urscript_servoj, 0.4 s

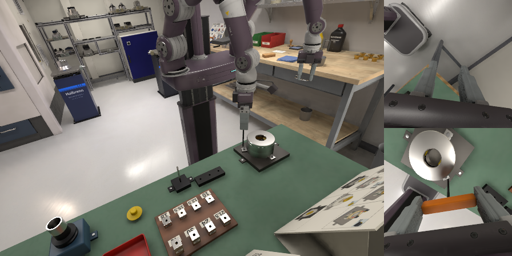R joints -22 28 25 107 -1 20 157, 389 -59 1029, 1 0 -100, 71 -70 1, 89. L joints 40 19 24 118 -1 20 -91, 296 388 1061, -1 0 -100, 78 62 -1, 40. Torso joints 860. Base. Camera 874 -485 1420, -78 32 -54, 45 89 -12
servoj([-0.3787, 0.4829, 0.4314, 1.8665, -0.0159, 0.3467, 2.7435]) # right
rq_move(14) # right
servoj([0.7007, 0.3253, 0.4130, 2.0586, -0.0108, 0.3483, -1.5869]) # left
rq_move(146) # left
set_torso([0.860])
set_base([0.000, 0.000, 0.0000])

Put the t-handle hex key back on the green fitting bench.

servoj([-0.1754, 0.5632, 0.3721, 1.7056, 0.2274, 0.5217, 1.9822]) # right
rq_move(40) # right
servoj([0.6995, 0.3277, 0.4130, 2.0561, -0.0119, 0.3487, -1.5848]) # left
set_base([0.000, 0.000, 0.0006])
